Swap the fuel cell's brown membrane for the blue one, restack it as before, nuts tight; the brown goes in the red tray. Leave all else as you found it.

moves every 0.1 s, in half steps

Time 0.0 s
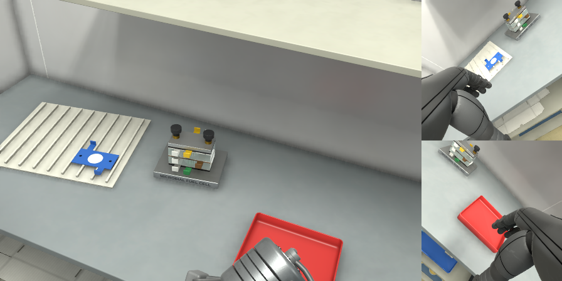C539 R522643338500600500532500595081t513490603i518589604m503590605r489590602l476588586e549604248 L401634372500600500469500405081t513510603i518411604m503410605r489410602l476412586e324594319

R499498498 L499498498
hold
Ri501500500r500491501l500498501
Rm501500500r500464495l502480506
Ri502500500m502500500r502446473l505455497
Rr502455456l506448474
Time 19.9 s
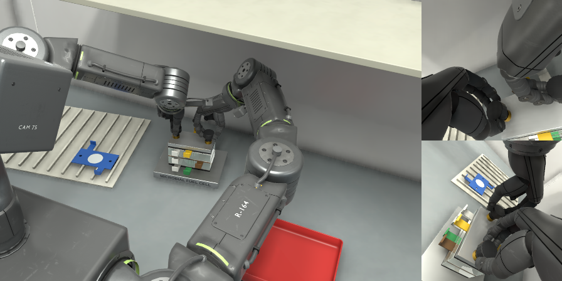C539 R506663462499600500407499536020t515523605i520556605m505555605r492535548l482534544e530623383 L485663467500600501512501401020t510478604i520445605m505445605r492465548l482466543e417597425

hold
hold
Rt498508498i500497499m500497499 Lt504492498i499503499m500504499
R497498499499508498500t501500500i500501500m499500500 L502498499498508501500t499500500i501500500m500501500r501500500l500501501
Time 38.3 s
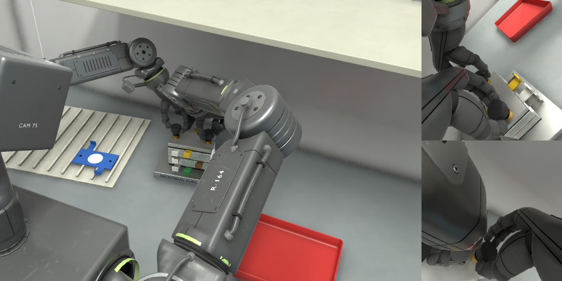C539 R506663462499600501577500564029t512518604i520560605m505559605r492534553l482532547e524597381 L485663467500600500407500538028t512481605i520440605m506441605r492466555l482467550e404621434

Rr500500502l500500501
Rl500500501 L500498496
Rl500500501
Rl500500501
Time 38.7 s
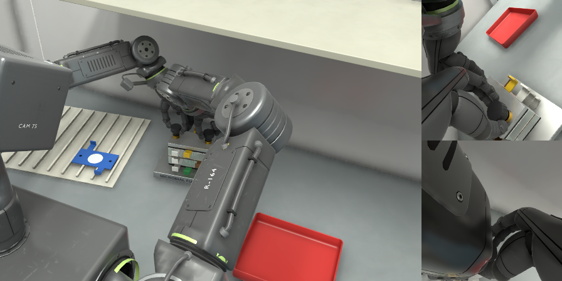C539 R506663462500600501582500558028t513519604i520560605m505559605r492534555l482532548e520597382 L485663467501600500411501545028t512481605i520440605m506441605r492466555l482467550e408622433

Rl501500501
Rr500500501l501500501
Rt500505500i500494500m500495500l500501502 Lt501494500i500504500m500505500
hold
R501498497498478501500t500505500i500494500m500495500 L499500498500478500500i500504500m500505500
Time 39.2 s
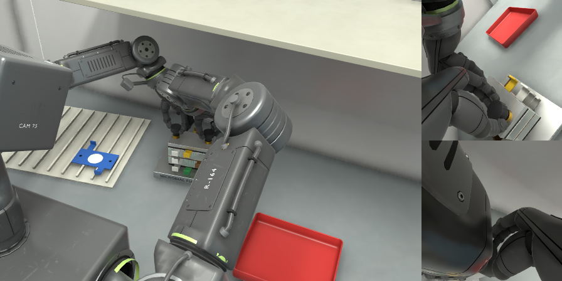C539 R506663462500600501581500558023t513521605i520556606m505557606r492534556l482533550e520597382 L485663467501600500410501544023t512479605i520443605m506444606r492466555l482467550e408622433

R499500498498440501500t500502499i499498499m500498499e552512477 L499500498501440502500t500498499i500501500m500501499e445482509
R499500498500406500500t500509498i499496499m500496498r500500499l500500499 L499500498501406502500t501492498i500502499m500504498l500500499
R498498497500386500500t501514496i499494498m500494497r500500497l501500498 L500498496500386500500t501487496i499505498m499506497r500500498l500500498
R498498497501378502500t501516496i499492498m500493498 L501498495499380498500t502484495i499507498m499508497l501500498e451424491
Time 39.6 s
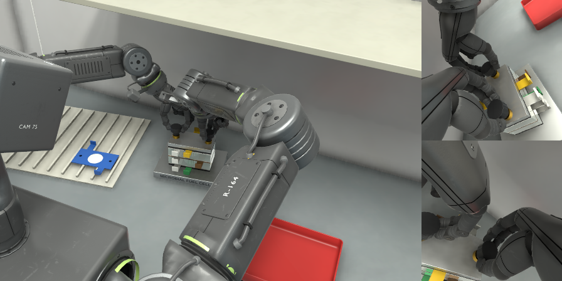C539 R506663462500600499541501591021t513522604i520556605m505556605r492534554l482533549e530599377 L485663467498600501400498493021t511478604i520443605m505445605r492466554l482467549e397617434

R501498497501376502500l501500498 L501498495500378496500r500500497l501500498
R501498497501376502500m500492497r500500498l501500498 L503498494500378496500t504485496l501499498
R501498497503378501500r500500498 L501496495501376497500r500500498
R502498499503378501500r500500498l500500498 L502496496501376497500r500500498l500500498e568430470
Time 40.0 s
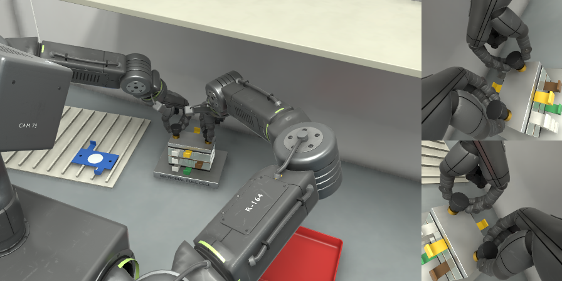C539 R505663462500600498471502596021t513522604i520555605m505556605r492534552l483533547e541607372 L485663467499600500429499430021t510478604i520444605m505445605r492466552l483466547e397602431

R502498499504376502500 L502496496502376499500t506484496r500500498l500500498
R501498497502374503500r500500498l500500498 L505496497503376501500e593482477
R499498498502374503500e428554562 L505496497503374501500r500500498l500500498
R499498498502396503500t499516495m500494498r500500498l500500498 L505498497503396501500
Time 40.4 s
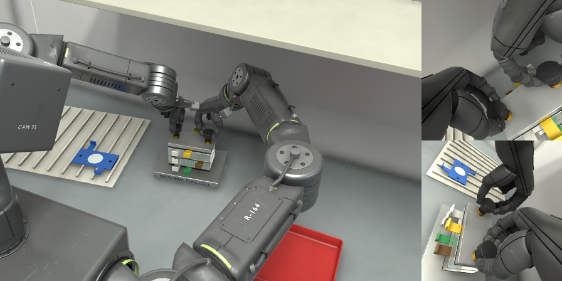C539 R506663462500600499416501554021t515522605i520555605m505555605r492534550l482533545e538620378 L485663467500600500492500400021t510478604i520444605m505445605r492467549l482466545e410596427

R496498498502434503500 L505498497503434501500
Lr500499499l500499499
Rt498515496r500501499l500501499
Lt508484496
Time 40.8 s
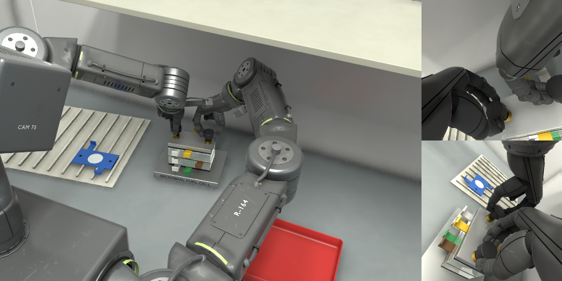C539 R506663462498600499407499536021t514521605i520555605m505555605r492534548l482534544e531622383 L485663467500600501512501401021t509478604i520444605m504445605r492466548l482466543e417597425

hold
Rt499512497i499495499m500495499 Lt506488497i499505499m500505498r500499499
R499498498t500504499i500498499m500498499 Lt502496500i500502500m500502500r500500499
R499498498501506497500t500499500i500501500m500501500 L503498498500506500500t500501500i500499500m500499500r500501500
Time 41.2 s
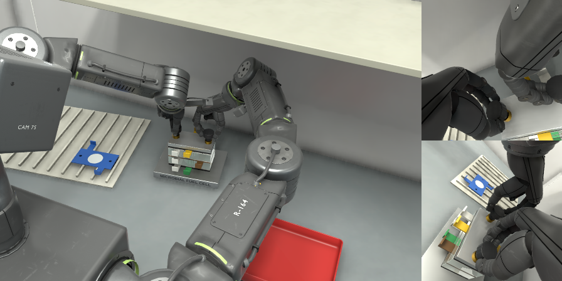C539 R505663462498600499407499536022t514520605i520555605m505556605r492535548l482534543e530622383 L485663467500600501512501401022t509479604i520444605m504444605r492465547l482466543e417597425

R499498498500540496500t500499500i500502500m500502500 L503498498498540501500t500501500i500499500m500499500r500501501
R501498497500578496500t500499500i500502500m500502500e566474450 L502498496498578501500t500501500i500498500m500498500
R500498496499606498500t500498500i500503500m500503500 L501498497498606501500t501501500i500497500m500498500e409522530
R497498495501618502500e549430449 L496498498499618498500i500499500
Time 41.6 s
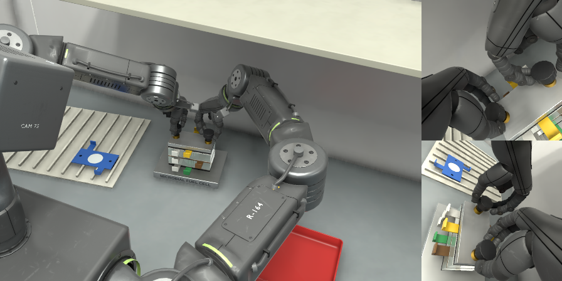C539 R506663462501600499431502572027t514518605i520559606m505558605r492535548l482534543e539619377 L486663467499600500469499405026t509481605i520441605m504442605r492466548l482466543e409597428

R497498495503622501500t500499500 L495498499501622497500
R497498495503622501500i500501500r500500502l500499502 L495498499501624497500
R497498495503622501500t499501500l500499503 L496498500501624497500
R498498497503624501500r500499505 L497496502501624497500t501501500r500500501l500500501
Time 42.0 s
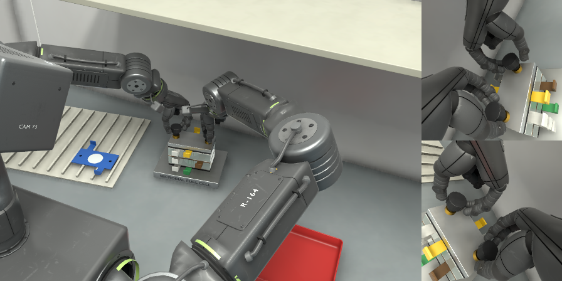C539 R506663462500600499495501600029t513518605i520560605m505559605r492535550l482533545e539603372 L485663466498600500414499449027t510481604i520442605m504441605r492466548l482466543e396605432

R500498500503624501500l500499504e424442532 L498496504501624497500l500501502
R500496500503626501500r499500503e423472542 L497498502501624497500i500499500m501499500r500500503l501502502
R501496502502626499500r500500502l500500503e425504550 L497500499498624497500t502500500l501502503e567564500
R502496499502620499500r500500502 L498500497498618497500r500501503
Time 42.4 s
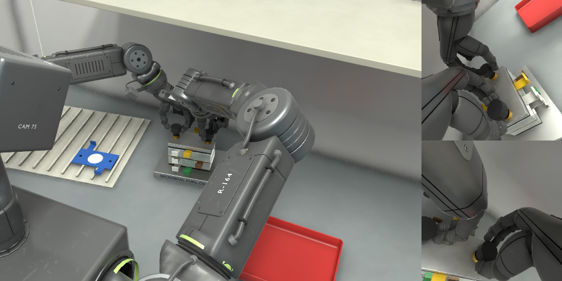C539 R506663462499600500562501579028t513519605i520560605m505560605r492534554l482533549e528596378 L485663467499600500402499517029t511482605i520441605m505440605r492466551l483468546e398618434

R500498496501586497500 L501498495500586496500r500500502l500499503
Rl501500501 L501498495500548496500l500499503
Lr500500502
hold
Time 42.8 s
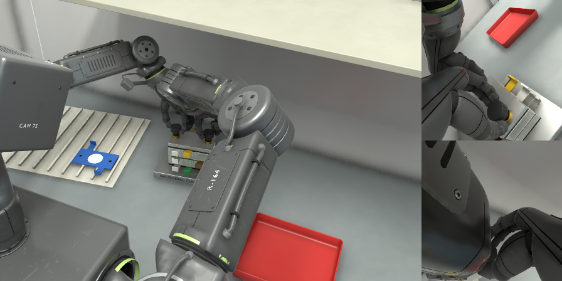C539 R506663462500600500581500558029t513518605i520560605m505560605r492534555l482533550e521598382 L485663467501600500411501545029t512482604i520441605m505440605r492467554l482467549e408622433

hold
Lr499500501
Rt500506500i500494500m500495500 Lt501495500i500504500m500505500r499499501
L498498497501498502500
R499498498501478502500t500506500i500494500m500495500 L498498497501478502500t501495500i500504500m500505500
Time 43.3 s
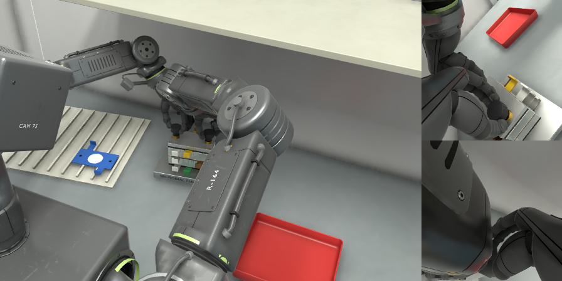C539 R506663462500600500581500558023t513521605i520557606m506557606r492534555l482533550e521598383 L485663467501600500411501545024t512480605i520443605m505443606r491466555l482467550e408622433

R499498498501440502500t500503499i499498499m500498499 L499498498501440502500t500498499i500499500m500501499e447480508
R499500498500406500500t501509497i499496498m500496498r500500499l500500499 L499498498500406500500t501493498i500502499m500504498
R498500497500386500500t501515495i499493497m500494497r500500497l500500498e579514457 L500498496500386500500t502487497i499505499m500506498r500500497l500500498
R500498496500380500500t501517495i499492498m500493497 L501498495501380497500t502485496i499508498m500507498
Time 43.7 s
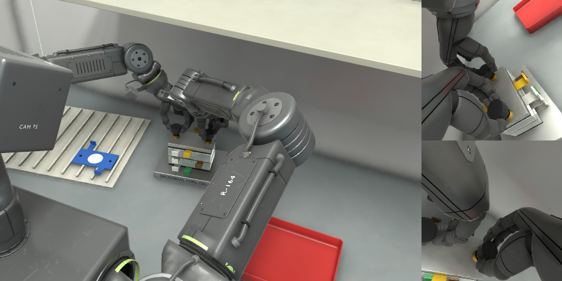C539 R506663462500600499549501587022t513522604i520556605m505556605r492534554l482533549e530599377 L485663467499600501400499502022t512478604i520443605m505444605r491466555l482467549e397617434

R501498497501378502500l501500498 L501498495501378497500e487404482
R501498497501378502500t501515496r500500498l501500498 L501498495501378497500t503485496i499508498r500500498l501500498
R502498499501376502500r500500498 L501498495501376497500t505485496r500500498
R502496499503376501500t502515496r500500498l500500498 L502498496501376497500r500500498l501500498
